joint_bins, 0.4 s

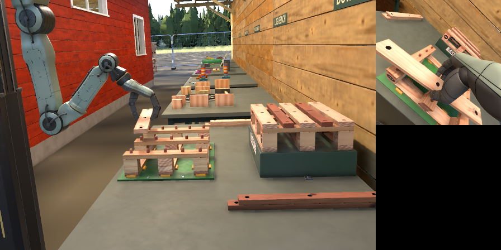R joints 9 -2 141 8 -102 -7, 475 -16 180, 0 1 -100, 100 5 0, 44, tips 19 24 148, 28 87 150, 5 87 150, -16 85 146. Torso joints 692. Base. Camera 583 -1443 459, 5 97 -22, 100 -6 -5

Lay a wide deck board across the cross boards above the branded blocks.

144 109 122 126 154 128 64 128 128 128 128 128 128 128 128 128 128 128 128 128 128 128 128
